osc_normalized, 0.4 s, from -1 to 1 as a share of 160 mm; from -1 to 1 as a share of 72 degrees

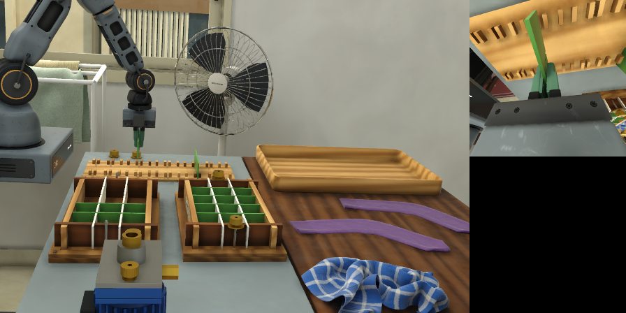R 380 160 97, 0 0 -100, 100 5 0, 3. Base. Camera 534 -1605 563, 8 96 -27, 100 -6 7

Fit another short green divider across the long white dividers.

[-0.027, -0.319, 0.260, 0.008, -0.005, -0.155, 0.99, 0.000, 0.000, 0.000]
